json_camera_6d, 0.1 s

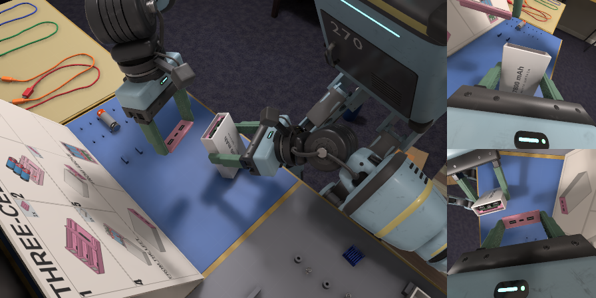R -84 -31 591, 23 70 68, -45 69 -56, 73. L 4 -12 674, -82 -4 58, 43 -71 56, 74. Camera 595, 4 -60 -80
{"right": {"position": [-0.084, -0.031, 0.591], "rotation": [0.862, 0.179, -0.474, -0.453, 0.693, -0.561], "gripper": 0.073}, "left": {"position": [0.004, -0.012, 0.674], "rotation": [-0.386, -0.704, -0.596, 0.429, -0.709, 0.560], "gripper": 0.074}}

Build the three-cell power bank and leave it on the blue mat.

{"right": {"position": [-0.054, -0.063, 0.610], "rotation": [0.832, 0.086, -0.548, -0.441, 0.701, -0.560], "gripper": 0.064}, "left": {"position": [0.003, -0.012, 0.674], "rotation": [-0.386, -0.704, -0.596, 0.429, -0.709, 0.560], "gripper": 0.066}}
